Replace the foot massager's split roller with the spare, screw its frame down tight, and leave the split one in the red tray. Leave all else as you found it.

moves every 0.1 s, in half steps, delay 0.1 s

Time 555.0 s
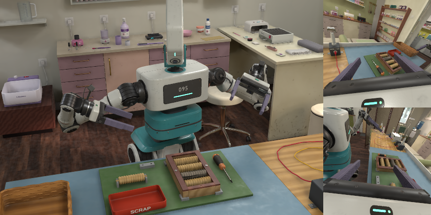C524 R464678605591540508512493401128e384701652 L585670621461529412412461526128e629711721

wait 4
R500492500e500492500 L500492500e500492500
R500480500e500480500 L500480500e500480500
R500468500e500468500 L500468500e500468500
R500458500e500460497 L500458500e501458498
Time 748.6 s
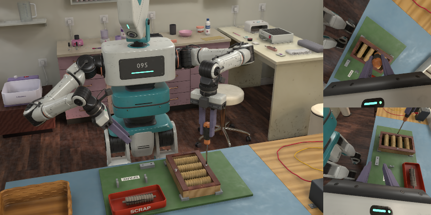C524 R460691593560579515524500403043e361671616 L539681579500600500589500455030e582618640

L500500500502392501500e497492500
L498500499502392501500
L498500499500392500500e496486502
L501500498498392499500
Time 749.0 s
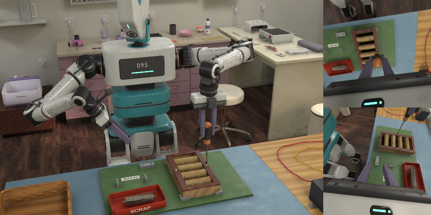C524 R460691593560579515524500403043e361671616 L539681579500600501594500535030e582616640

L500500500500398500500
L500510500500426500500
L500516500500456500500e498498499
L500512500500480500500e500496503
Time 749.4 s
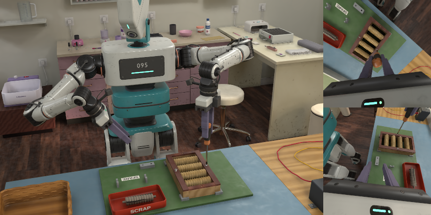C524 R460691593560579515524500403043e361671616 L539682579500600500547500588030e581614641

hold
hold
L502510501500544500500
L502510501500588500500
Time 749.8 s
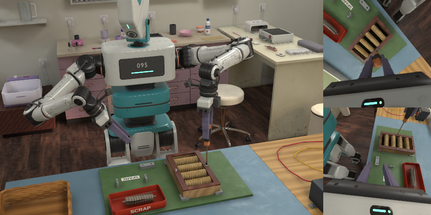C524 R460691593560579515524500403043e361671616 L539682579500600500538500592030e581613641

L502510501500604500500e504512498
L500510500502606501500e503508500
L500510500500606500500
L499510502500604500500
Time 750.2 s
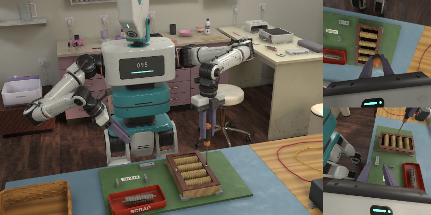C524 R460691593560579515524500403043e361671616 L539682579500600499585500553030e582615641

L502510501500604500500
L502510501502606501500e504512501
L502510501502606501500e501508498
L502510501500606500500e501512496
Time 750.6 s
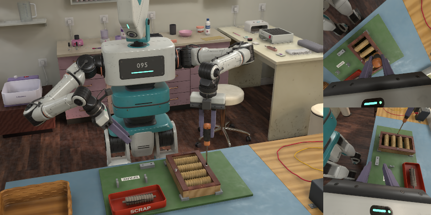C524 R460691593560579515524500403043e361671616 L539682579500600499595500467030e582618640

L502510501500606500500e502514497
L502510501502606501500e503512500
L502510501502604501500e503512500
L502510501500604500500e501512496
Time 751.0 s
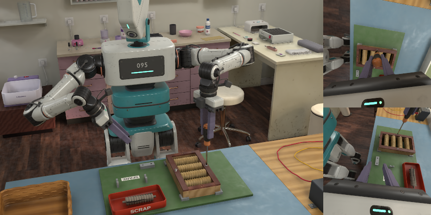C524 R460691593560579515524500403043e361671616 L539682579500600499543499410030e583620640

L502510501500606500500e501512496
L502510501502606501500e503512500
L502510501502606501500
L502510501500606500500
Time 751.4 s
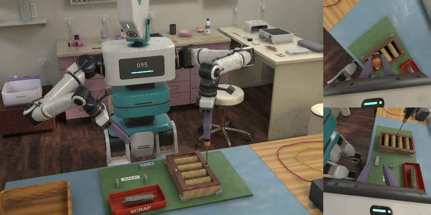C524 R460691593560579515524500403043e361671616 L539682579500600499466499406030e583621640

L500510500501606498500
L500510500503604500500e498506496
L502510501502604501500e502502501
L502510501502606501500
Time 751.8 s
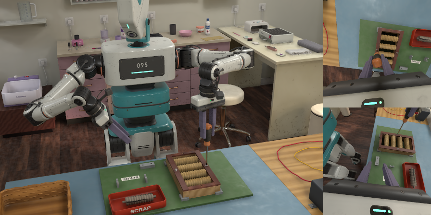C524 R460691593560579515524500403043e361671616 L539682579500600500409500458030e583623639

L500510500500606500500
L500510500501598498500
L502510501503562500500
L502510501502522501500
